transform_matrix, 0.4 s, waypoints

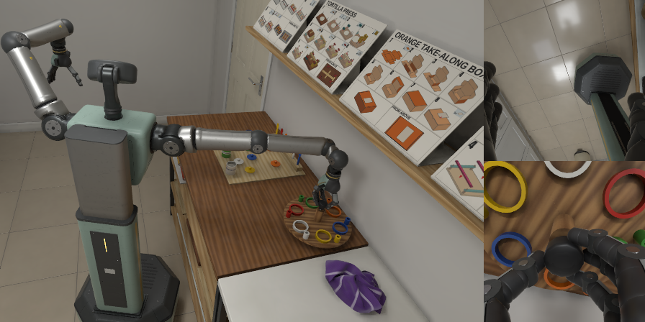R 10 -907 140, 0 0 -100, 72 69 0, 34, tips 0 -26 145, 23 13 146, 0 25 146, -23 7 146. L 490 412 319, 0 0 -100, 0 -100 0, 126, tips 0 76 145, 23 -74 147, 0 -74 147, -23 -74 147. Base. Camera -1114 -498 1104, 81 -2 -58, 6 -99 12
right matrix: -0.690 0.724 0.003 0.010 0.724 0.690 -0.003 -0.907 -0.004 0.001 -1.000 0.140; gripper: 0.034; thumb: 0.000 -0.026 0.145; index: 0.023 0.013 0.146; middle: 0.000 0.025 0.146; ring: -0.023 0.007 0.146
left matrix: 1.000 0.000 -0.002 0.490 0.000 -1.000 0.000 0.412 -0.002 0.000 -1.000 0.319; gripper: 0.126; thumb: 0.000 0.076 0.145; index: 0.023 -0.074 0.147; middle: 0.000 -0.074 0.147; ring: -0.023 -0.074 0.147
base: 0.000 0.000 0.000

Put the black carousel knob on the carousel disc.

right matrix: 0.094 0.996 -0.002 0.008 0.996 -0.094 -0.002 -0.906 -0.002 -0.002 -1.000 0.139; gripper: 0.020; thumb: 0.000 -0.011 0.140; index: 0.023 0.007 0.144; middle: 0.000 0.019 0.145; ring: -0.023 0.003 0.145
left matrix: 1.000 0.000 -0.001 0.490 0.000 -1.000 -0.001 0.413 -0.001 0.001 -1.000 0.319
